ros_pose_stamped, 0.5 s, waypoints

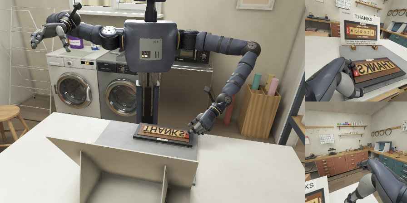R 439 -404 433, 74 21 -64, 51 -80 33, 96, tips 15 -12 123, 21 106 124, 4 106 125, -13 107 122, -28 104 102. L 456 172 50, -18 -69 -70, -96 28 -3, 39, tips 15 -9 124, 19 -83 125, 6 -44 74, -10 -41 66, -22 -39 60. Base. Camera 1309 -81 627, -89 8 -45, 7 100 3
right_pose: {position: {x: 0.4392, y: -0.4040, z: 0.4327}, orientation: {x: 0.849, y: 0.317, z: 0.422, w: 0.035}}
right_gripper: {position: 0.0960}
right_thumb: {thumb_x: 0.0149, thumb_y: -0.0120, thumb_z: 0.1231}
right_index: {index_x: 0.0211, index_y: 0.1056, index_z: 0.1242}
right_middle: {middle_x: 0.0039, middle_y: 0.1063, middle_z: 0.1253}
right_ring: {ring_x: -0.0126, ring_y: 0.1067, ring_z: 0.1216}
right_little: {little_x: -0.0282, little_y: 0.1044, little_z: 0.1022}
left_pose: {position: {x: 0.4565, y: 0.1723, z: 0.0498}, orientation: {x: 0.547, y: -0.742, z: 0.244, w: 0.301}}
left_gripper: {position: 0.0393}
left_thumb: {thumb_x: 0.0152, thumb_y: -0.0090, thumb_z: 0.1244}
left_index: {index_x: 0.0185, index_y: -0.0830, index_z: 0.1253}
left_middle: {middle_x: 0.0062, middle_y: -0.0438, middle_z: 0.0743}
left_ring: {ring_x: -0.0097, ring_y: -0.0405, ring_z: 0.0656}
left_little: {little_x: -0.0216, little_y: -0.0389, little_z: 0.0596}
base: {forward: 0.0000, left: 0.0000, turn_left: 0.000}

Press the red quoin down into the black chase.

right_pose: {position: {x: 0.4421, y: -0.4039, z: 0.4318}, orientation: {x: 0.849, y: 0.317, z: 0.421, w: 0.035}}
left_pose: {position: {x: 0.4552, y: 0.1729, z: 0.0463}, orientation: {x: 0.553, y: -0.739, z: 0.232, w: 0.306}}
left_gripper: {position: 0.0407}
left_thumb: {thumb_x: 0.0158, thumb_y: -0.0087, thumb_z: 0.1245}
left_index: {index_x: 0.0115, index_y: -0.0861, index_z: 0.1253}
left_middle: {middle_x: 0.0062, middle_y: -0.0438, middle_z: 0.0744}
left_ring: {ring_x: -0.0097, ring_y: -0.0405, ring_z: 0.0651}
left_little: {little_x: -0.0214, little_y: -0.0389, little_z: 0.0598}
